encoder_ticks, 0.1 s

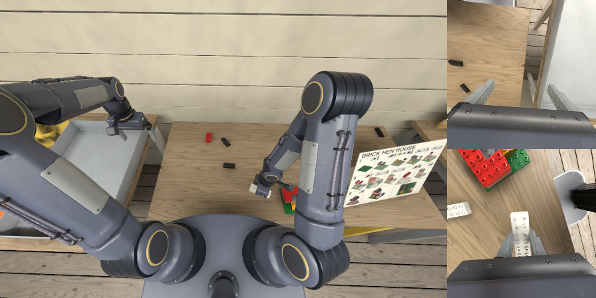R joints -18 49 -18 132 -71 7 8, 313 -162 88, 0 0 -100, -93 36 0, 30. L joints 1 18 -14 98 -17 60 -6, 437 345 307, 0 0 -100, 0 100 0, 110. Torso joints 575. Base. Camera 44 3 836, 55 1 -83, 2 -100 0
1839,2605,1849,3553,1240,2126,2144,30,2060,2257,1884,3162,1852,2734,1974,110,575,0,0,2048

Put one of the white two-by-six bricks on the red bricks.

2072,2504,1946,3550,1252,2215,1805,0,2059,2255,1884,3162,1851,2735,1975,110,574,0,0,2048
